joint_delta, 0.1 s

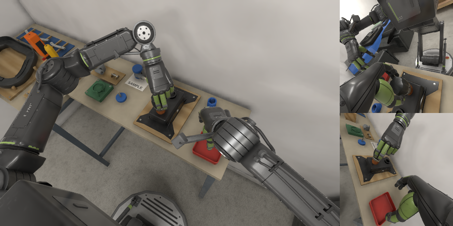R joints 107 52 -91 123 82 -66 41, 434 -114 156, 1 0 -100, 82 57 0, 76, tips 15 1 125, 24 93 126, 6 92 125, -10 40 66, -21 39 59. L joints 94 26 -82 69 127 -98 -82, 480 92 139, 0 0 -100, 66 76 0, 52, tips 15 -13 124, 23 -80 126, 6 -80 125, -10 -40 66, -21 -39 60. Torso joints 350. Base. Camera 200 -170 664, 41 32 -85, 50 -86 -8

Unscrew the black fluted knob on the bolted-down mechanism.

R500500500500500500500499t500500500i500500500m500500500r500500500l500500500 L507518487521507534536480t500496500i500501500m500501500r500500500l500499499 B500500500
